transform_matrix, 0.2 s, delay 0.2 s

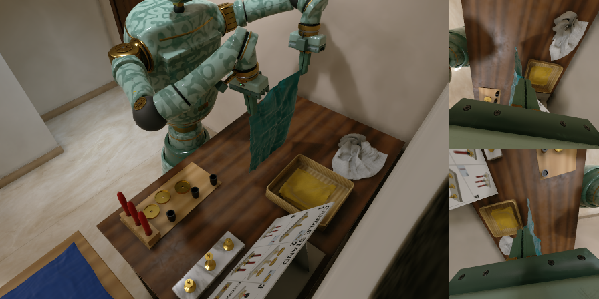R 493 -102 367, 11 13 -99, -99 1 -11, 2. L 493 184 375, 12 -12 -99, 99 1 12, 2. Base. Camera 897 -651 897, -48 50 -72, 74 67 -2
right matrix: 0.005 -0.994 0.111 0.493 -0.992 0.009 0.129 -0.102 -0.129 -0.111 -0.985 0.367; gripper: 0.002
left matrix: 0.005 0.993 0.117 0.493 0.993 0.008 -0.115 0.184 -0.115 0.117 -0.986 0.375; gripper: 0.002
base: 0.000 0.000 0.000

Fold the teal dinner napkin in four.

right matrix: 0.001 -0.997 0.077 0.450 -0.996 0.006 0.084 -0.114 -0.085 -0.077 -0.993 0.369; gripper: 0.000
left matrix: 0.001 0.997 0.082 0.450 0.999 0.002 -0.047 0.181 -0.047 0.082 -0.996 0.373; gripper: 0.000
